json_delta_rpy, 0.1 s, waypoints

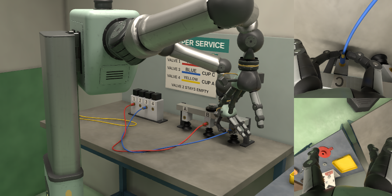R 403 -357 311, 0 0 -100, 0 100 0, 126, tips 0 -76 145, 23 102 129, 0 74 147, -23 102 129. L 652 73 69, 10 -8 -99, -39 91 -12, 15, tips 0 17 129, 23 -101 131, 0 -16 130, -23 -97 134. Base. Camera -274 -1223 645, 36 90 -25, 93 -37 0

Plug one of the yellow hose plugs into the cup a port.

{"right": {"position": {"x": 0.4, "y": -0.1, "z": -0.2}, "rotation": {"roll": -0.1, "pitch": 0.0, "yaw": 0.0}, "thumb": {"thumb_x": 0.0, "thumb_y": 0.2, "thumb_z": 0.1}, "index": {"index_x": 0.0, "index_y": -0.1, "index_z": 0.1}, "middle": {"middle_x": 0.0, "middle_y": -0.1, "middle_z": 0.0}, "ring": {"ring_x": 0.0, "ring_y": -0.1, "ring_z": 0.1}}, "left": {"position": {"x": -0.2, "y": -0.7, "z": 0.3}, "rotation": {"roll": 0.0, "pitch": 0.0, "yaw": 0.4}, "grip": 0.16, "thumb": {"thumb_x": 0.0, "thumb_y": 2.0, "thumb_z": 0.0}, "index": {"index_x": 0.0, "index_y": -2.3, "index_z": -1.8}, "middle": {"middle_x": 0.0, "middle_y": -2.6, "middle_z": 0.7}, "ring": {"ring_x": 0.0, "ring_y": -5.6, "ring_z": -4.5}}, "base": {"forward": 0.2, "left": 0.1, "turn_left": 0.0}}
